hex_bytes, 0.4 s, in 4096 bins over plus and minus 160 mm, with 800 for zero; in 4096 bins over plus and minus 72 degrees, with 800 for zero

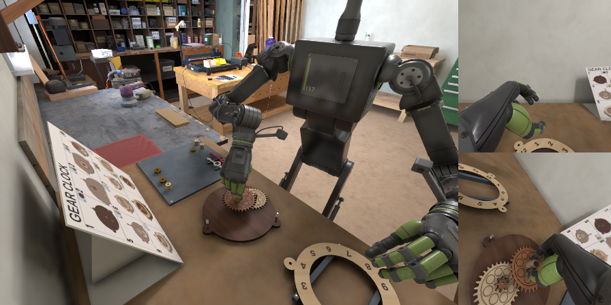R 39 438 452, -1 100 -1, -28 -1 -96, 9, tips 15 29 124, 16 60 126, 7 45 63, -10 43 56, -22 42 51. L 257 340 202, -81 58 -8, 34 58 74, 45, tips 15 -17 124, 24 -77 125, 7 -77 125, -10 -40 66, -21 -39 60. Base. Camera 1362, 1 54 84, 100 -2 0

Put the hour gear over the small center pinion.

7FD801881800800800FFF800800800800800800800800800800800800800800800800800800800800800895800800800800800800800800800800800800800800800800800800
